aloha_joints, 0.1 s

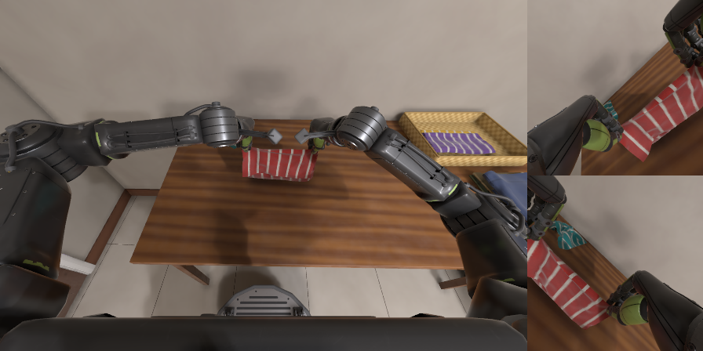R joints 54 41 -49 119 34 -87 49, 515 -151 954, 17 0 -99, 98 13 17, 0, tips 16 39 125, 23 51 126, 4 50 125, -13 47 122, -28 49 109. L joints 85 32 -87 113 40 -79 75, 518 49 957, 18 0 -98, -97 17 -18, 0, tips 12 -40 124, 20 -46 124, 4 -50 127, -13 -47 121, -28 -49 109. Torso joints 392. Base. Head 0 52. Camera 98 -1 1354, 62 0 -79, 0 -100 0
[1.476, 0.551, -1.521, 1.978, 0.697, -1.383, 1.305, 0.00, 0.012, -0.040, 0.124, 0.020, -0.046, 0.124, 0.004, -0.050, 0.127, -0.013, -0.047, 0.121, -0.028, -0.049, 0.109, 0.939, 0.709, -0.864, 2.085, 0.586, -1.521, 0.855, 0.00, 0.016, 0.039, 0.125, 0.023, 0.051, 0.126, 0.004, 0.050, 0.125, -0.013, 0.047, 0.122, -0.028, 0.049, 0.109, 0.392, 0.000, 0.000, 0.000, 0.000, 0.906]

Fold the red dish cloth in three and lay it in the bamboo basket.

[1.511, 0.550, -1.492, 1.943, 0.718, -1.375, 1.261, 0.00, 0.017, -0.057, 0.117, 0.020, -0.040, 0.122, 0.004, -0.043, 0.123, -0.013, -0.047, 0.121, -0.027, -0.050, 0.109, 0.996, 0.680, -0.854, 2.044, 0.589, -1.523, 0.818, 0.00, 0.017, 0.061, 0.117, 0.020, 0.039, 0.121, 0.005, 0.046, 0.123, -0.013, 0.047, 0.122, -0.028, 0.049, 0.109, 0.392, 0.000, 0.000, 0.000, 0.002, 0.905]
